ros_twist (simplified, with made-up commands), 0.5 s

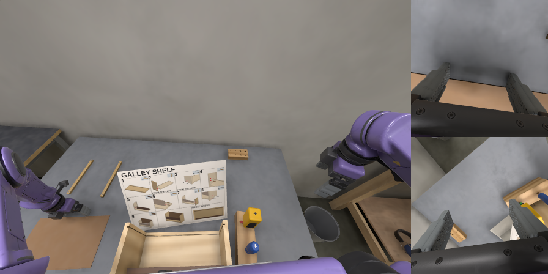R 310 -382 343, 0 -1 -100, -83 56 -1, 94. L 373 587 12, 0 0 -100, -4 -100 0, 94. Base. Camera 129 -6 762, 67 -5 -74, -8 -100 0

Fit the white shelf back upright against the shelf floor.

right_twist: {linear: {x: 0.000, y: 0.000, z: 0.000}, angular: {x: 0.00, y: 0.00, z: 0.00}}
right_gripper: {position: 0.094}
left_twist: {linear: {x: -0.103, y: 0.013, z: 0.002}, angular: {x: 0.00, y: 0.00, z: 0.07}}
left_gripper: {position: 0.094}
cmd_vel: {linear: {x: 0.000, y: 0.000}, angular: {z: 0.000}}
